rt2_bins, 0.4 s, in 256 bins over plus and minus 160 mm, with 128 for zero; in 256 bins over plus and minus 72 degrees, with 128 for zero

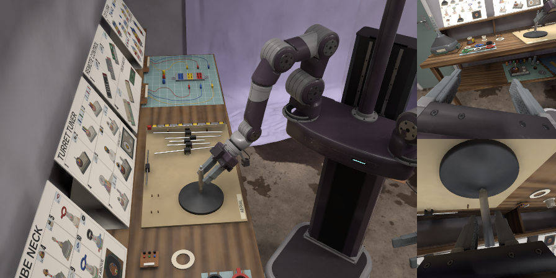R 403 -359 111, 69 -35 -64, 45 89 -1, 34. L 314 294 113, 67 -71 -22, -73 -59 -35, 94. Base. Camera 1255 293 1075, -64 -48 -60, -60 80 1

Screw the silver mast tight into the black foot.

0 129 127 128 132 136 128 164 128 128 128 128 128 128 0 128 128 128
